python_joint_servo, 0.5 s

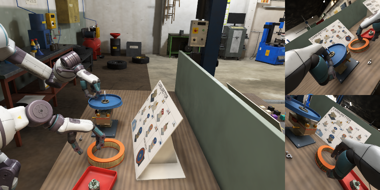R joints 66 65 -60 119 37 -47 44, 687 -246 69, 21 7 -98, 92 32 22, 53, tips 21 21 153, 30 95 155, 6 95 154. L joints 53 37 -35 127 33 -77 33, 650 72 146, 18 -15 -97, -90 38 -22, 0, tips 24 -47 133, 28 -65 136, 9 -56 79. Torso joints 496. Base. Camera 867 -919 578, 5 93 -38, 100 -4 3
right.servo_j([1.146, 1.135, -1.054, 2.072, 0.642, -0.815, 0.764])
right.gripper.move(0.053)
right.move_thumb(0.021, 0.021, 0.153)
right.move_index(0.030, 0.095, 0.155)
right.move_middle(0.006, 0.095, 0.154)
left.servo_j([0.923, 0.647, -0.618, 2.217, 0.574, -1.345, 0.570])
left.gripper.move(0.000)
left.move_thumb(0.024, -0.047, 0.133)
left.move_index(0.028, -0.065, 0.136)
left.move_middle(0.009, -0.056, 0.079)
torso.move(0.496)
base.move(0.000, 0.000, 0.000)

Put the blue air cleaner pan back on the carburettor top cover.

right.servo_j([1.123, 1.120, -1.058, 2.056, 0.611, -0.800, 0.772])
right.gripper.move(0.045)
right.move_thumb(0.021, 0.026, 0.153)
right.move_index(0.030, 0.090, 0.155)
right.move_middle(0.006, 0.091, 0.154)
left.servo_j([0.929, 0.646, -0.623, 2.212, 0.580, -1.359, 0.567])
left.move_thumb(0.025, -0.052, 0.130)
left.move_index(0.029, -0.059, 0.133)
